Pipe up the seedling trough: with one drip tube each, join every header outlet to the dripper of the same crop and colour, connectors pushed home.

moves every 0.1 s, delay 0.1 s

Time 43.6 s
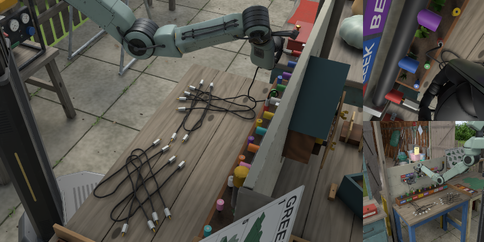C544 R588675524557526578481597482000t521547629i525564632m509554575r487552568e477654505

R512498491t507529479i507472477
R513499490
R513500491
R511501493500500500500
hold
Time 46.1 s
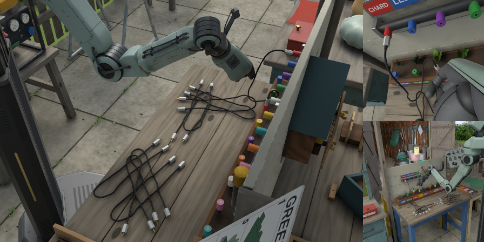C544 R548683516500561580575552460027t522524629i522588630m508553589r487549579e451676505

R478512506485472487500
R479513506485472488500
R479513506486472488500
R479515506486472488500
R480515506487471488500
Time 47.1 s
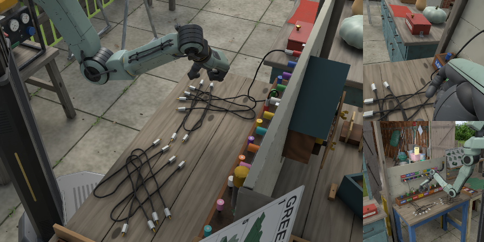C544 R524703521478595521586509550027t522524629i522588630m508553589r487549579e438683511

R483527507496468494500
R483532506498467496500
R483537507502467498500
R483541507505468501500
R484541507506473503500
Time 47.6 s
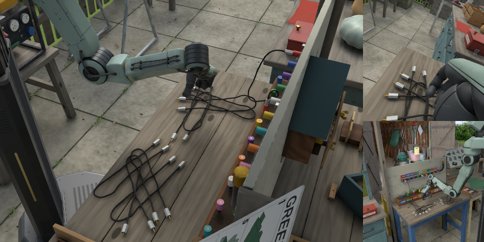C544 R514722524476597507541504591027t522524629i522588630m508553589r487549579e439683512

R486538506506480503500
R491532503504489502500
R496523501502496501500
R499511500
hold
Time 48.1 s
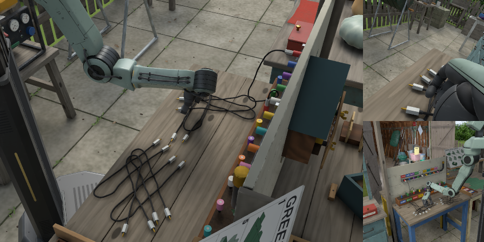C544 R510737526471595508522498598027t522524629i522588630m508553589r487549579e442681512

hold
R501504502499503497500t500501500
R502509504498505494500t500505500i501496500
R501511505498506493500t500505500i501495500
R500510504498506493500
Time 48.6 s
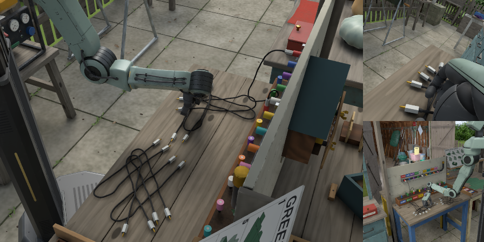C544 R511740527478597507528499596022t522528629i523585630m508553589r487549579e437684513

R500509503499504495500t500503499i500495500
R501509502500502497500t500502500i500495501
R501509501
R500508500t500502500i501495500
R500505500t500503500i501494500
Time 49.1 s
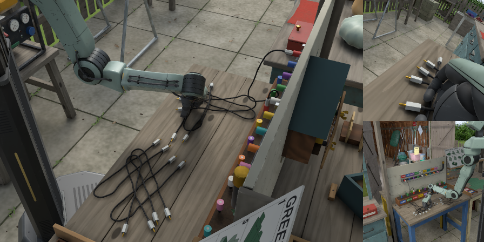C544 R511745528484598507532498595015t522532629i523578631m508553589r487549579e433685514

R500502500t500503500i501494500
Rt500503500i501495500
Rt500504500i501494500
Ri500495500
Rt499504500i500495500
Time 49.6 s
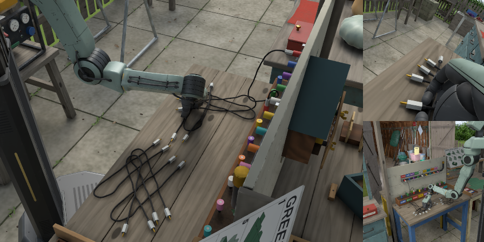C544 R511746528484598507532498595005t523537629i525569631m508553589r487549579e433685514

Rt499504500i500495500
Rt500504500i501495500
Rt500501500i500499500
Rt501512494i502489493m500500499r500500499
Rt503523487i504479485m500500496r500500496
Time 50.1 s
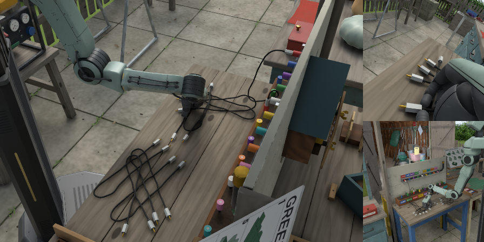C544 R511746528484598507532498595000t522540629i525564631m508553589r487549579e433685514

Rt505530481i507473479
R500498500i506475481m500500496r500500496
R500494500t505526485i505477484m500500496r500500497
R500490500t505524486i505479485m500500496r500500497
R500488501t504522487i504480486m500500496r500501497
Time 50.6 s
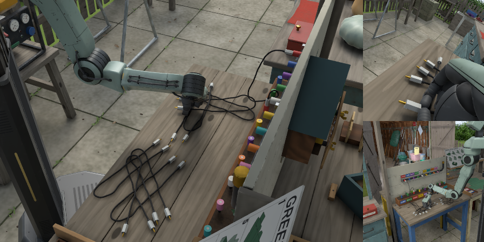C544 R512743528484598507532498595000t521544629i525561630m508553582r487549573e433685514

R500492501t504521488i504482487m500500496r500501497
R500497500t503518490i503484489m500500498r500501498
Rt503515492i503486491
Rt503512494i502489493m500500502r500500501
R500499500t502509496i501492495m500500503r500500502
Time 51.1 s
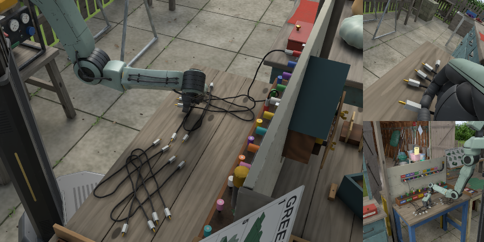C544 R512741528484598507532498595000t521543629i525561631m508553579r487550571e433685514

R500493501499501500500t502507498i501494497m500500503r500500503
R502487501t502506498i501495497m500500503r500500503
R504485502498501499500m499500503r500499503
R508486503496502498500t502506497
R514488505493503497500m500500502
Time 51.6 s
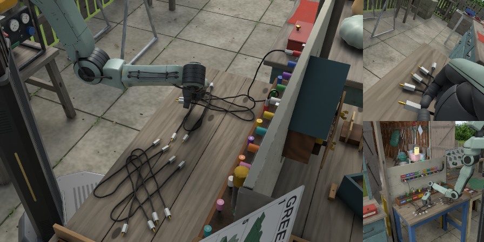C544 R514735529485599504534501594000t521543629i525562631m508553584r487549575e433685515

R521488507490505496500
R525489510488506494500
R527490511487507493500
R528491512487508491500
R530491512487509490500
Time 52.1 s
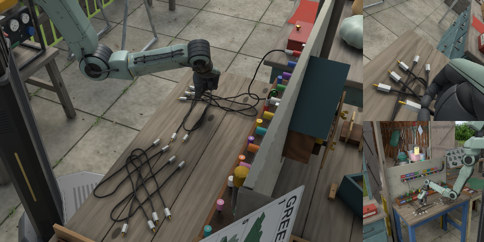C544 R528729533496598483546517587000t521543629i525562631m508553585r487549575e437684520

R530491512488509488500
R530491511489509487500
R529492510490509487500
R529492510490509487500
R529491508491509486500
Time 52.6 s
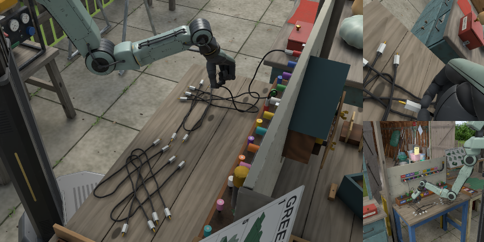C544 R545724538512591461565522572000t521543629i525562631m508553585r487549575e439683526

R529490506493510485500
R529489504494509484500
R530487503494508484500
R530486503494507484500
R530485502494506483500
